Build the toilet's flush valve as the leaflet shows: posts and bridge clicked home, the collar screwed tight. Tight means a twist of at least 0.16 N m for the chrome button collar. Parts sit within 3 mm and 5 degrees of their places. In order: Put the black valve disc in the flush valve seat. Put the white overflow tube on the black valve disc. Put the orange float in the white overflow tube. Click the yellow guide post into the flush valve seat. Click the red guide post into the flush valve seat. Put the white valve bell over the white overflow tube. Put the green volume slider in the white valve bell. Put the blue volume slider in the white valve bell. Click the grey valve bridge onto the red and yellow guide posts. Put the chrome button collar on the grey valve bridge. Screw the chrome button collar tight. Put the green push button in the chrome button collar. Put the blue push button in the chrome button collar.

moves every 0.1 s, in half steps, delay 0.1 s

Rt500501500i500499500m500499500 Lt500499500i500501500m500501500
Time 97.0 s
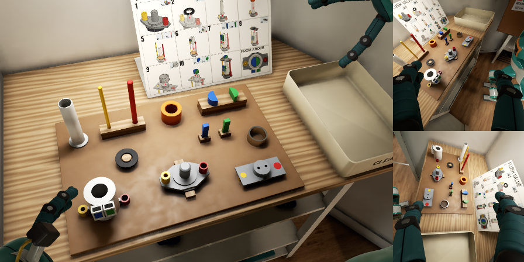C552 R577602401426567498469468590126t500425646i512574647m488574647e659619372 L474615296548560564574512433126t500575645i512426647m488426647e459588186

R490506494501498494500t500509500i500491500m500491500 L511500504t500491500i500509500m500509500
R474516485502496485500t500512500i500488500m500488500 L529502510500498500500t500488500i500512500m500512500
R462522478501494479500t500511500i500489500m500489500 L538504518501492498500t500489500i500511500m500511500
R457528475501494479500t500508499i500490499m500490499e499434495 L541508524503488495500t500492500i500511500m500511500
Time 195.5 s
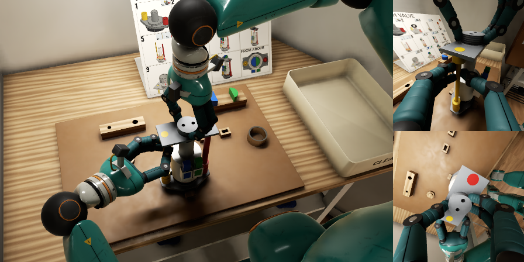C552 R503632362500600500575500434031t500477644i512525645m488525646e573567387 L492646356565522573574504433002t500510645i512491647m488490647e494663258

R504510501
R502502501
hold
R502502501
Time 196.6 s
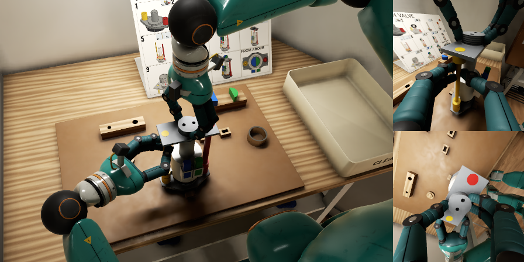C552 R504632362500600500575500434035t500474645i512526646m488527646e574566387 L492646356565522573574504433002t500510645i512491647m488490647e494663258

Rt500497500i500504500m500504500
Rt500486500i500513500m500513500
Rt500480500i500514500m500518500
Rt500482500i500514500m500519500
Rt500493500i500511500m500506500
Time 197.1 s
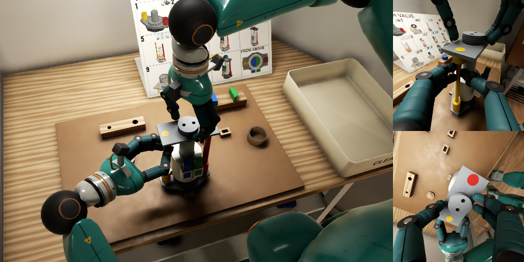C552 R504632362500600500575500434057t500463645i512535646m488537646e574566387 L492646356565522573574504433002t500510645i512491647m488490647e494663258

Rt500500501i500508500m500499500
Ri500506501
R500498500i500501500
R500480500t500501500i500497500
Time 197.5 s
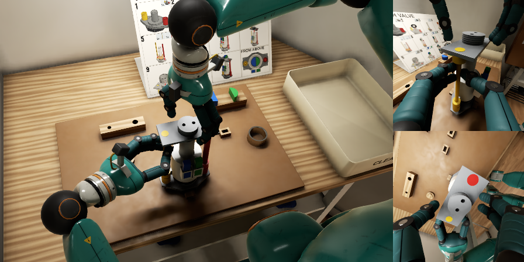C552 R504632362500600500575500434072t500456646i512546646m488543646e573566387 L492646356565522573574504433002t500510645i512491647m488490647e494663258

R500458500500498500500i500495500
R508450507500488500500
R520454514500478500500
R543480528500464500500
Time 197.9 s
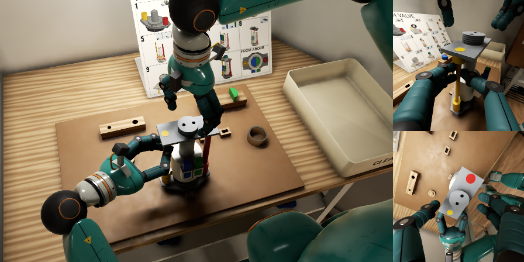C552 R504624362500600500578500437069t500457646i512543646m488543646e575563386 L492646356565522573574504433002t500510645i512491647m488490647e494663258

R562510540500452500500
R573532548500448500500e581516519
R577544550500446500500e585518514
R577554550500448500500e586524511
